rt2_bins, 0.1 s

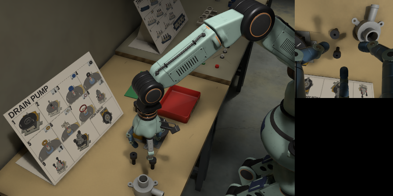R 328 493 136, 0 1 -100, 26 97 1, 60, tips 0 -38 146, 33 19 146, -33 19 146. Base. Camera -73 1094 976, 42 -63 -65, -83 -56 1

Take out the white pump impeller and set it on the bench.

0 136 111 130 128 127 135 146 128 128 128 128 128 128 128 128 128 128 128 128
